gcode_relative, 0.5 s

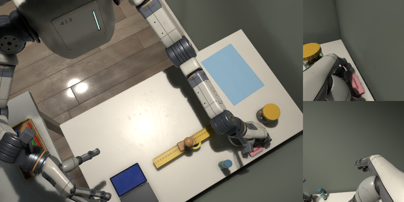R 497 -138 1073, 27 84 -47, 96 -20 20, 96, tips 15 -12 123, 21 106 124, 4 106 125, -13 107 122, -28 104 102. L 665 337 816, 56 -4 -83, -9 -100 -2, 43, tips 15 -7 124, 15 -87 125, 6 -43 74, -10 -40 66, -21 -39 60. Camera 572 -38 1805, -23 14 -96, 49 87 1

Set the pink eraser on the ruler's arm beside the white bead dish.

T2 G91 G1 X0.0 Y0.0 Z0.0 A0.0 B0.0 C0.0 S34.3
T2 M100 (thumb) -0.1 -6.3 0.0
T2 M100 (index) -1.0 5.2 0.0
